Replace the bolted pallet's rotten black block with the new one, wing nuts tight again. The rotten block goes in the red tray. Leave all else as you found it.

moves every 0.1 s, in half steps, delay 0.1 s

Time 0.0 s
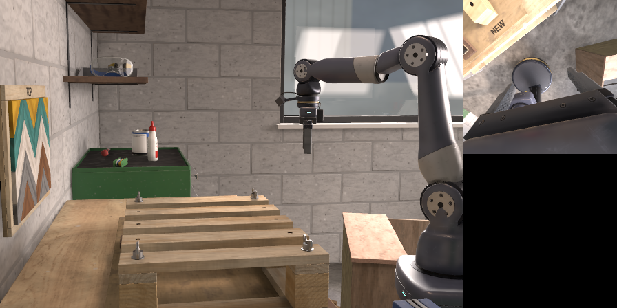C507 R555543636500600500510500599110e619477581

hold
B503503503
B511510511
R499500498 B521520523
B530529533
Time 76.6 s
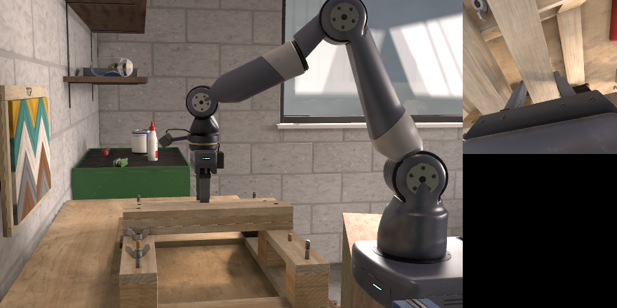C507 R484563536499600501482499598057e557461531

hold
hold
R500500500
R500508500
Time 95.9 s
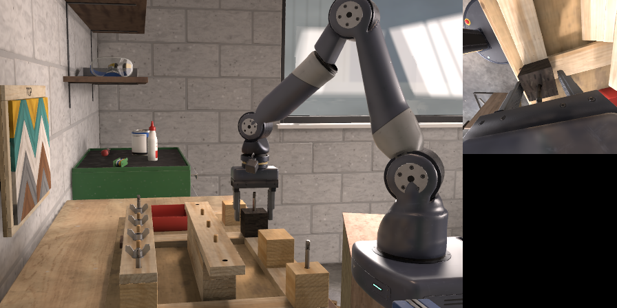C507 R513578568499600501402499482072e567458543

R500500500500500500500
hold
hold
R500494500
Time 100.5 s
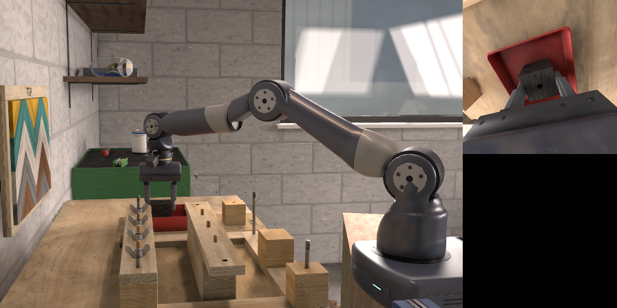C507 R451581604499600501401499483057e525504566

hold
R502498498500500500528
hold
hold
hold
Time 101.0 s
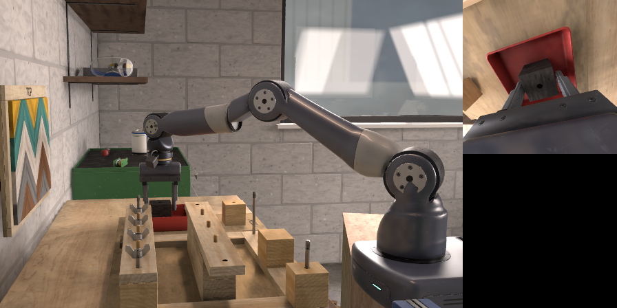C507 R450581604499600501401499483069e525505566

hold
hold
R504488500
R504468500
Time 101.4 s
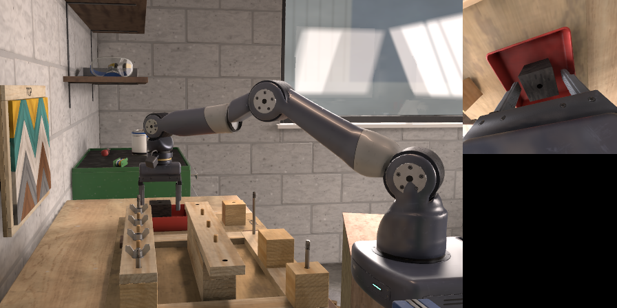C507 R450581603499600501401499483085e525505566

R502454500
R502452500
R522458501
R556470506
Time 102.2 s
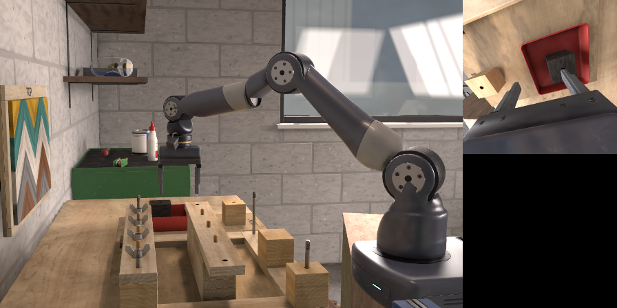C507 R466569605499600501401499483085e537486564

R600498508
R603498510
R598500508
R590504508
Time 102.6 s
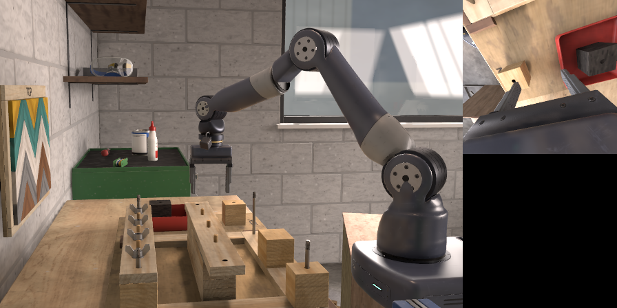C507 R488569608499600501402499483085e551474563

R564504505
R532502503
hold
hold
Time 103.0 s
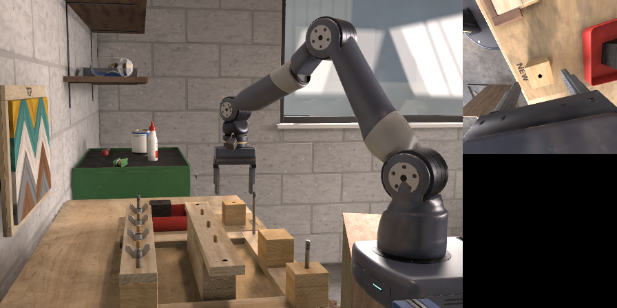C507 R502570609499600501401499483085e558468562

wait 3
R500500500
hold
R500500500
hold
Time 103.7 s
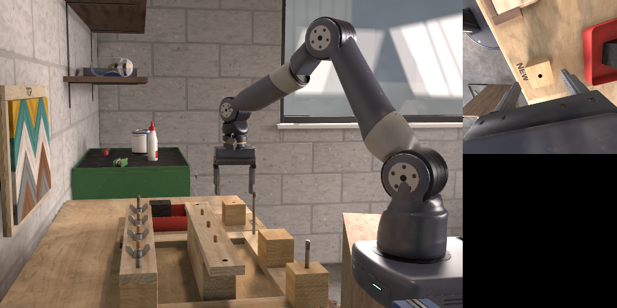C507 R501570609499600501401499483085e558469562

hold
R500518500
R500536500
R500546502
R500542502
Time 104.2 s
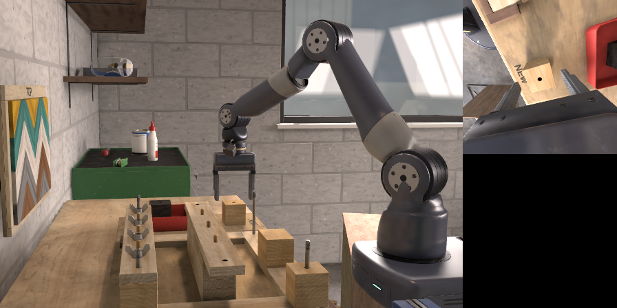C507 R501576609499600501401499483085e556470563

R500536500
R500524500
R502512500
hold
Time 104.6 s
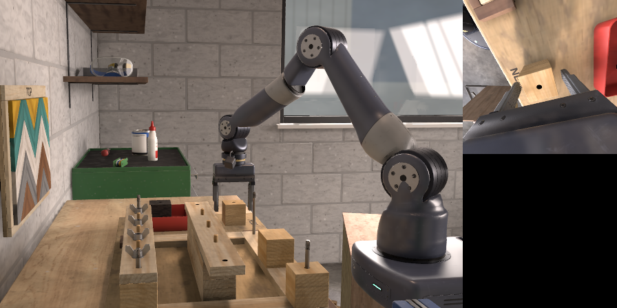C507 R501583610499600501401499483085e554473566

hold
hold
R500498500500498500460
hold
hold
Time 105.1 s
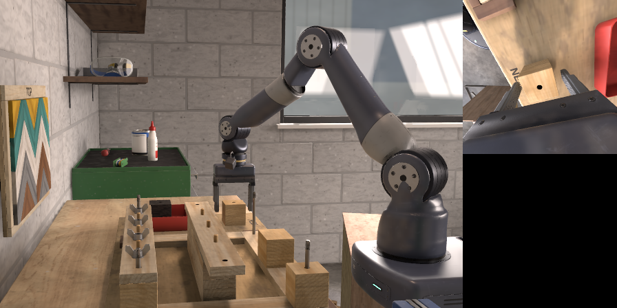C507 R501583610499600501402499482080e554473566

hold
hold
hold
hold
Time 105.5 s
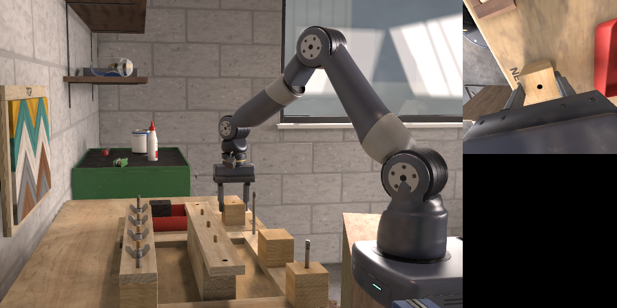C507 R501583610499600501402499482058e553473566

R502494498
R502470498
R502444498
R500430500
R502426498
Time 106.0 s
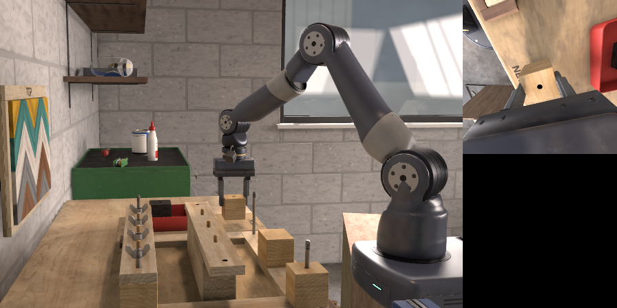C507 R501577610499600501402499482058e556471564

R504418492
R507410480
R514412457
R521426435
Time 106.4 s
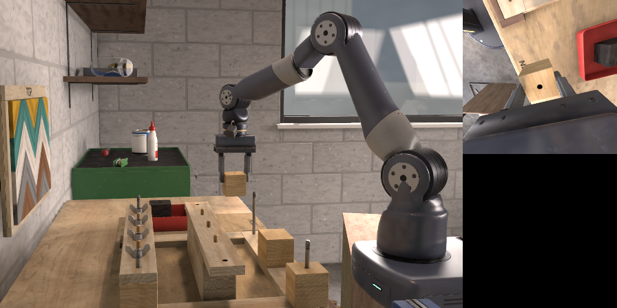C507 R502559608499600501402499482058e562465558

R526450415
R530474403
R532490397
R532496397
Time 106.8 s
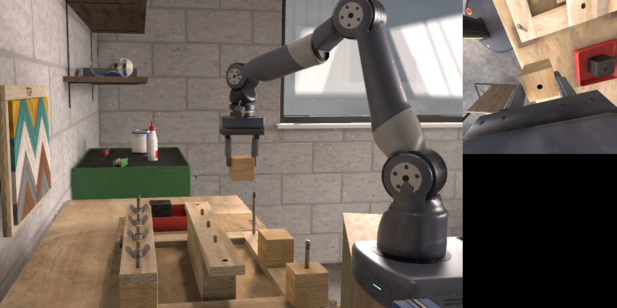C507 R507548591499600501402499482058e572457546

R532500403
R526504417
R516510451
R505514484
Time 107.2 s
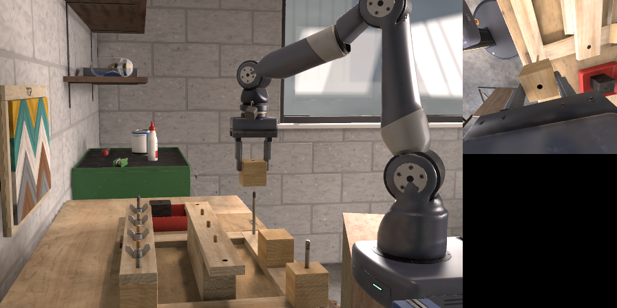C507 R513548570499600501402499482058e583453536

hold
R500504500500502500500
R500500500
hold
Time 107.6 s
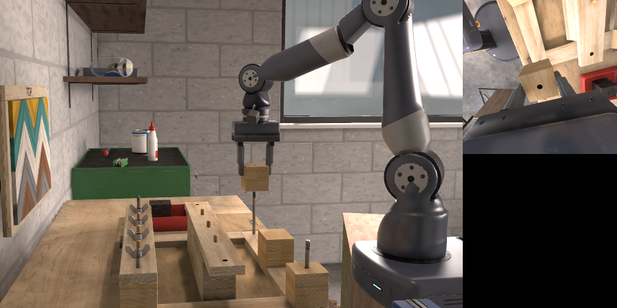C507 R514550568499600501402499483058e583453535

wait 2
R500500502
R500504504
R500510502
R500514500
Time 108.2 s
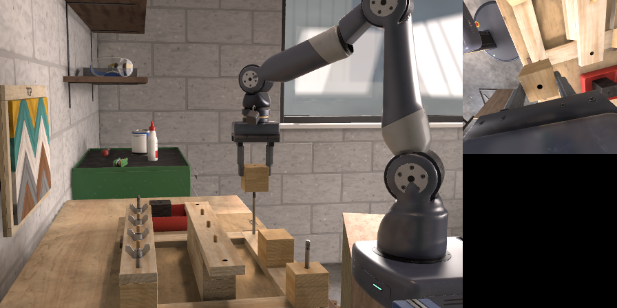C507 R514551568499600501401499483058e582453536

R500516500
R502518500
R502518500
R500516500
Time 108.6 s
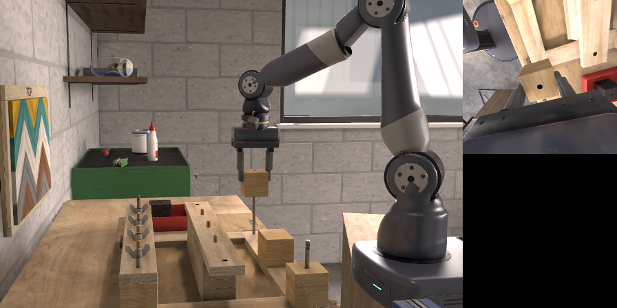C507 R514555568499600501401499483058e580454536

R500510500
hold
hold
hold
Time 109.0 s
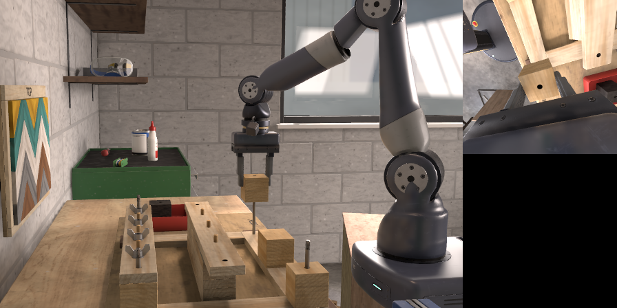C507 R514557568499600501401499483058e580454537

R500524502
R500550502
R500562500
R500560500
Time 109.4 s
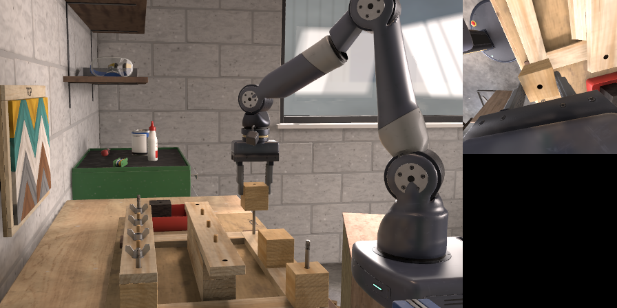C507 R514564568499600501401499483058e577455538

R500558500
R500556500
R502542502
R502524502
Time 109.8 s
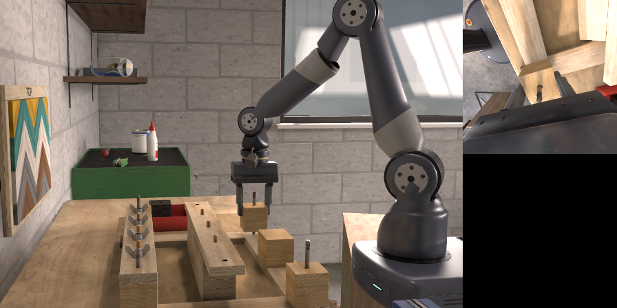C507 R514576568499600501401499483058e569458542

R500508500
hold
hold
hold
R502500502500500500514
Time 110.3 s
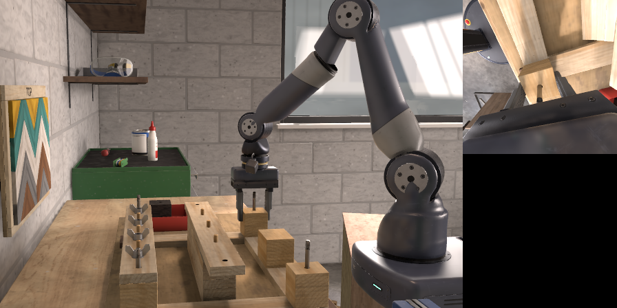C507 R514579568499600501401499483058e567459543

hold
hold
hold
R500484498
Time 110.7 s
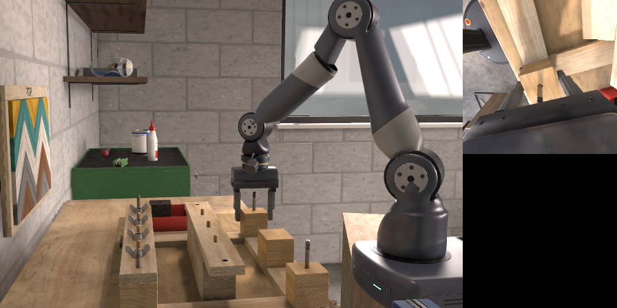C507 R514579568499600501401499483072e567459543

R500458498
R500440500
R500436502
R502436500
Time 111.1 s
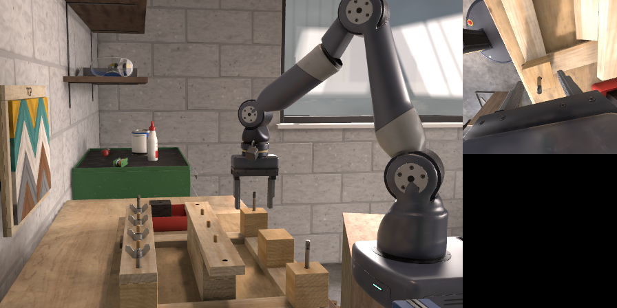C507 R514569568499600501401499483072e572457541

R500436500
R491448480
R476470445
R464490417
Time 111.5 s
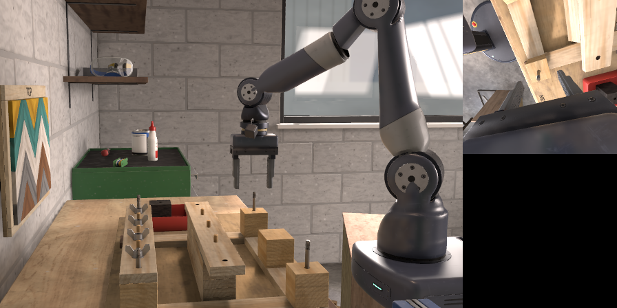C507 R512557565499600501401499483072e579454537

R460498408
R460500404
R460502404
R458500404
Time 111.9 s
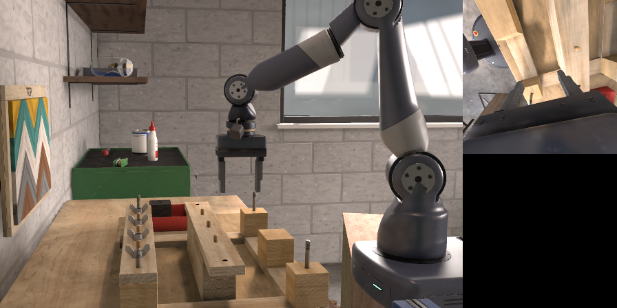C507 R504557545499600501401499483072e576454532

R458500404
R460502406
R460502406
R462510412
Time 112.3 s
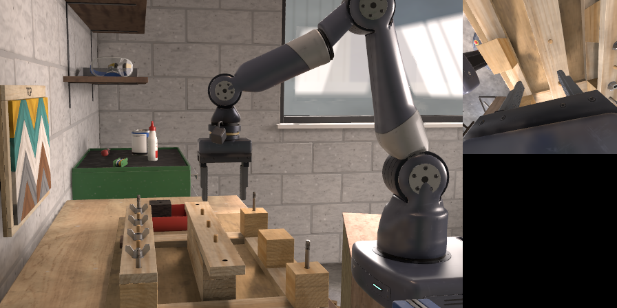C507 R495557524499600501401499483072e570456527

R467524423
R478526449
R491514478
hold
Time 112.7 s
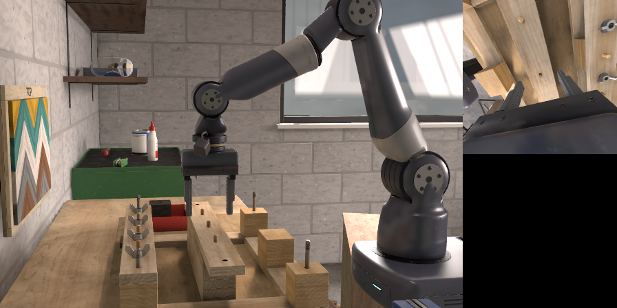C507 R488561510499600501401500483072e561460522

hold
hold
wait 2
R502500504
hold
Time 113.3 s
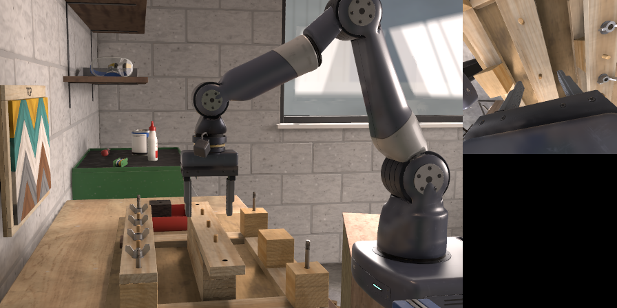C507 R489561510499600501401499483072e561460522

R500498502
hold
hold
R500522500
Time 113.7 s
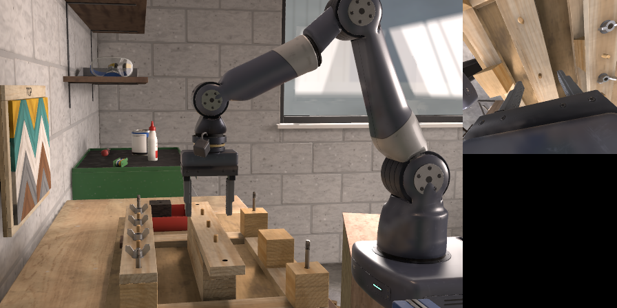C507 R488561510499600501401499483072e561460522

R498544500498498500500
R498544500
R500530500500500500500
R500514500
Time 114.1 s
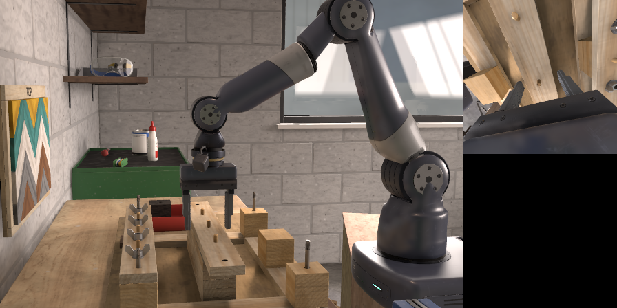C507 R488569510499600500402499482072e557462521

hold
R502500502
hold
R502498500500500500473
hold
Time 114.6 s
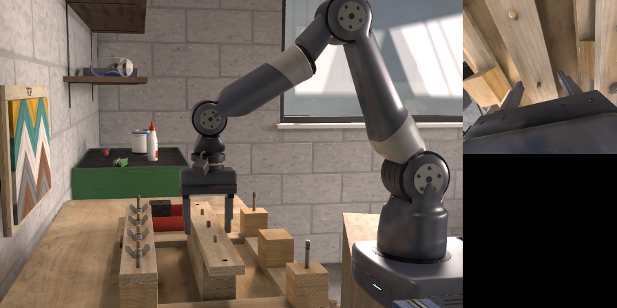C507 R488570510499600500402499482071e556462521

hold
R500500502
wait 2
R500496502
R500480502
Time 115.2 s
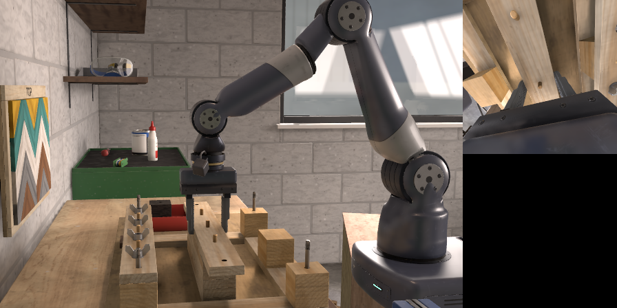C507 R488570509499600500402499482057e556462521

R504460502
R520440503
R542430508
R569446513
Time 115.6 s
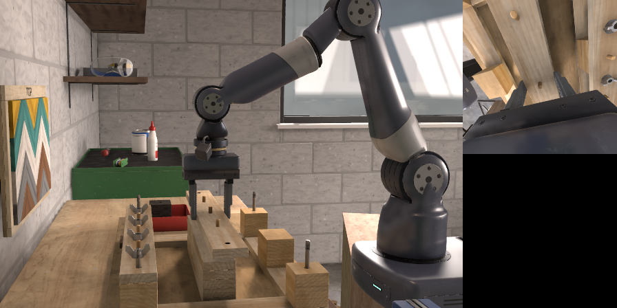C507 R491561510499600500402499482057e561460522

R589474516
R599490518
R601496518500500500500
R595500518
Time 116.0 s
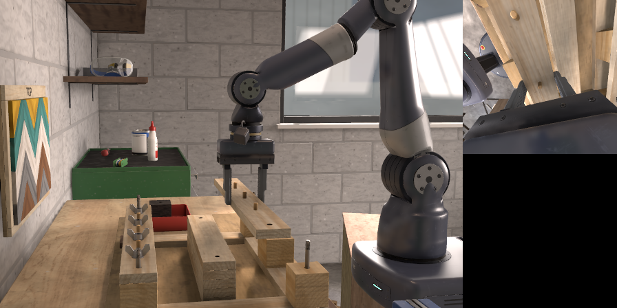C507 R509556513499600500402499482057e579454525

R583504517
R548508510
R516512503
hold
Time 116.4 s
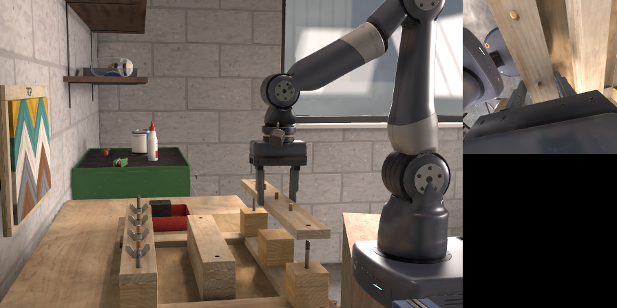C507 R524557516499600500402499482057e594452527

hold
hold
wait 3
R500500500
hold
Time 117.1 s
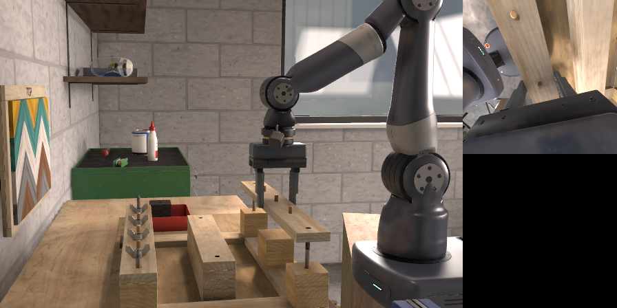C507 R523558516499600500402499482057e593452527

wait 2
R500500500
R500502500
R500510500
R500516500
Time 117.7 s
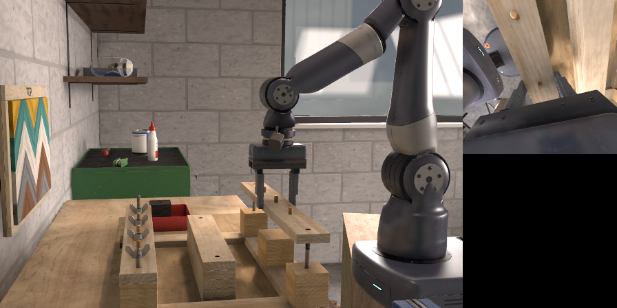C507 R523559516499600500402499482057e592452527

R500512500
hold
hold
hold
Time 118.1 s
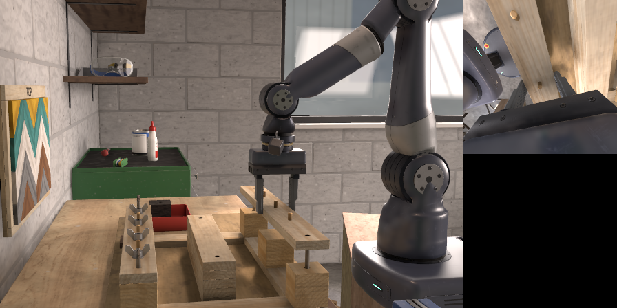C507 R523561515499600500402499482057e590452526

R502514502
R500526502
R500520502
hold
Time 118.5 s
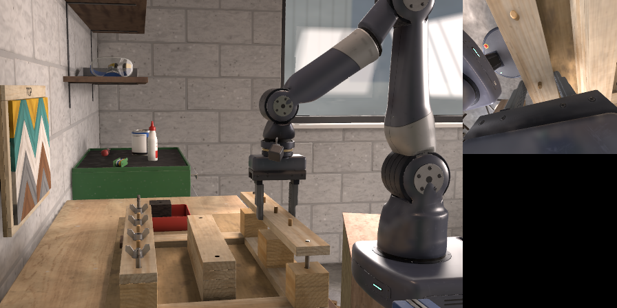C507 R523565516499600500402499482057e588452526

hold
hold
R500506500
R500516500
R500520500
